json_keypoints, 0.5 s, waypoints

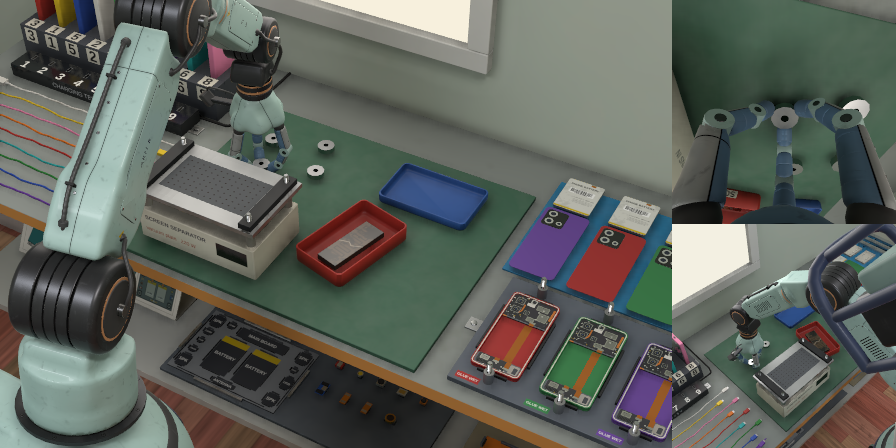R 536 130 25, 1 0 -100, 94 -33 1, 25, tips 0 -20 147, 19 10 147, -17 10 147. Base. Camera -679 -787 1222, 63 40 -66, 52 -85 -2
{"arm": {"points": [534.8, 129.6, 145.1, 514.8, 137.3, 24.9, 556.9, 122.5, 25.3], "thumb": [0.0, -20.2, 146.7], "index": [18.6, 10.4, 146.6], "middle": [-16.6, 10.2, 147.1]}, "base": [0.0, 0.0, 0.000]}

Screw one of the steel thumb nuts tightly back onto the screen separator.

{"arm": {"points": [534.8, 129.6, 180.1, 521.8, 134.8, 60.0, 549.8, 125.0, 60.2], "thumb": [0.0, -14.9, 144.2], "index": [13.0, 8.0, 143.9], "middle": [-10.9, 5.9, 143.5]}, "base": [0.4, 0.4, 0.000]}
